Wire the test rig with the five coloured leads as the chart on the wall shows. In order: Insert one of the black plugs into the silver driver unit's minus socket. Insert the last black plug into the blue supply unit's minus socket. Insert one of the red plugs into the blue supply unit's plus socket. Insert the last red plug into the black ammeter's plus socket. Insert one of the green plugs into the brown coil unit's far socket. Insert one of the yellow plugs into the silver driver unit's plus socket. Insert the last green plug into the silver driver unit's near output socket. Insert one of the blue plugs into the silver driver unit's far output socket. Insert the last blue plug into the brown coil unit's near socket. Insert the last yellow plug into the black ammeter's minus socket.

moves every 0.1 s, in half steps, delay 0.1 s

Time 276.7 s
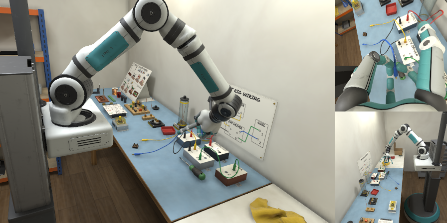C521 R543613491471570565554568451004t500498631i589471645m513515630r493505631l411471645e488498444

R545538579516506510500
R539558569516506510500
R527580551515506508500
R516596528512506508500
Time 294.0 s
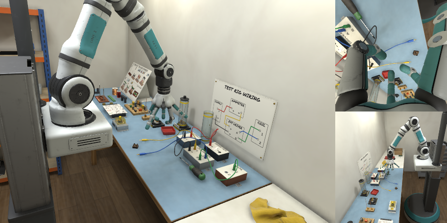C521 R502616513504600503435500576043t500470632i613464629m517524632r483524632l388464630e450478463

R462508511499422496500
R462512511499422496500
R464520510497422497500
R465526508497422497500
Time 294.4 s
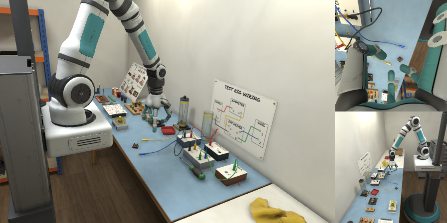C521 R493618516505600505403504526043t500470632i613464629m517524632r483524632l388464630e447477464

R470536507498422494500
R474544506498422494500
R481554505496422495500
R485568504496428495500
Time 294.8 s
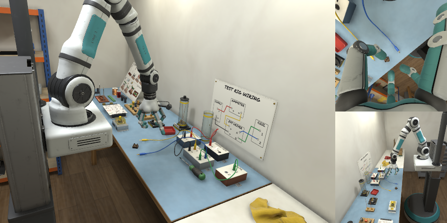C521 R487626519506600505406507466043t500470632i613464629m517524632r483524632l388464630e448479470

R490592503500454497500
R493606504502480499500
R494588502
R496558501
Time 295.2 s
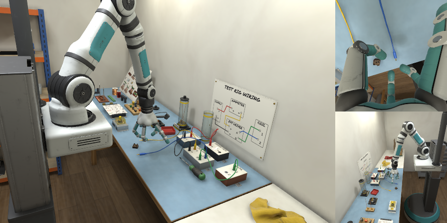C521 R484646520506600505425508434043t500470632i613464629m517524632r483524632l388464630e457490484

R496526498
R499506498
hold
R500498497
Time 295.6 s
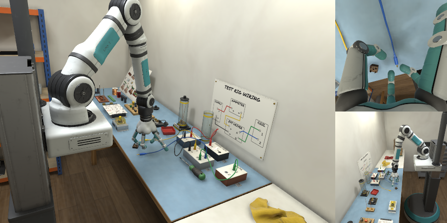C521 R484654521506600506425509434043t500470632i613464629m517524632r483524632l388464630e460495489

hold
hold
hold
R500496497
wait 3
